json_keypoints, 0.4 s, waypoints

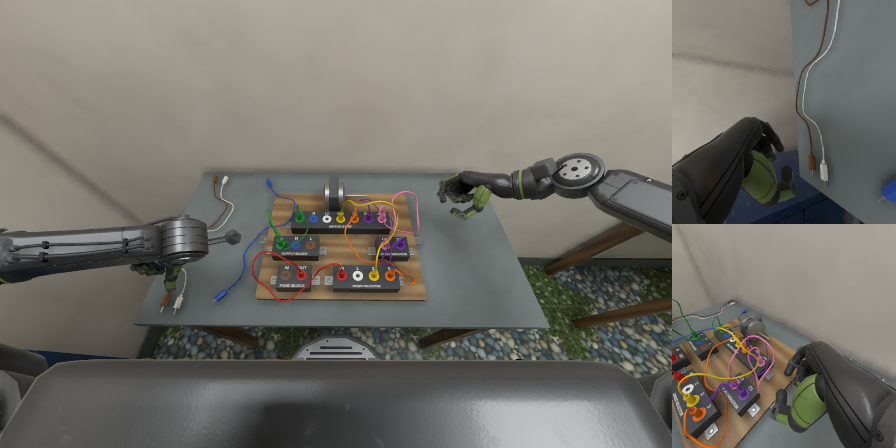R 429 -263 152, -25 54 -80, 91 40 -1, 12, tips 17 28 106, 17 66 108, 6 44 74, -10 41 66, -21 39 60. L 276 397 82, -46 40 -79, -71 -70 6, 12, tips 17 -28 107, 17 -66 108, 6 -43 75, -10 -40 66, -21 -39 59. Base. Head 0 56. Camera 92 0 587, 56 0 -83, 0 -100 0
{"right": {"points": [458.2, -327.9, 248.4, 414.2, -269.1, 152.1, 443.0, -256.3, 151.9], "thumb": [17.5, 28.1, 106.5], "index": [17.4, 65.7, 107.8], "middle": [6.4, 43.6, 74.2], "ring": [-9.9, 40.7, 65.8], "little": [-21.0, 39.0, 59.5]}, "left": {"points": [330.7, 348.9, 177.5, 264.3, 385.4, 83.1, 286.9, 407.9, 81.4], "thumb": [17.4, -27.8, 106.6], "index": [17.3, -66.2, 108.0], "middle": [6.3, -43.0, 74.5], "ring": [-9.6, -40.4, 65.8], "little": [-21.3, -39.0, 59.4]}, "base": [0.0, 0.0, 0.000], "head": [0.002, 0.979]}

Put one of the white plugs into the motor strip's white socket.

{"right": {"points": [458.3, -327.7, 248.2, 414.2, -269.0, 152.0, 443.3, -256.1, 151.8], "thumb": [16.8, 27.5, 106.8], "index": [16.9, 66.1, 108.3], "middle": [6.3, 43.6, 74.3], "ring": [-9.9, 40.7, 65.9], "little": [-21.4, 38.9, 59.2]}, "left": {"points": [302.9, 358.4, 116.1, 230.0, 383.7, 22.9, 248.6, 409.4, 20.7], "thumb": [16.9, -27.2, 106.4], "index": [16.9, -66.8, 107.9], "middle": [6.2, -43.2, 74.7], "ring": [-9.6, -40.4, 65.9], "little": [-21.0, -38.5, 59.1]}, "base": [0.1, 0.0, 0.000], "head": [0.002, 0.976]}
